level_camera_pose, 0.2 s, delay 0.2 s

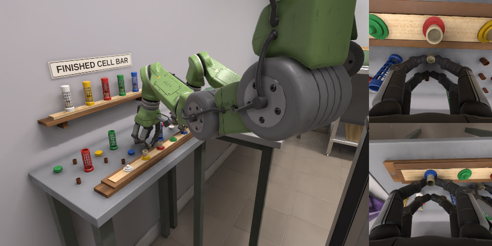R -18 337 804, -28 94 18, -54 0 -84, 12, tips 18 -13 146, 18 15 146, -18 6 144, -18 -6 144. L -147 368 710, -21 97 14, -54 0 -84, 12, tips 19 14 146, 18 -14 146, -18 -7 144, -18 7 144. Base. Camera 1191, 0 38 92, 100 1 0
R495584451472594518446500416012t500500500i500500500m500500500r500500500 L463592427479597514446500416012t500500500i500500500m500500500r500500500 B500500500

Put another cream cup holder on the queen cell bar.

R496585451471594519446500416009t500502499i500498500m500498499r500502499 L463592427479597514446500416000t500493497i500510496m500505497r500495497
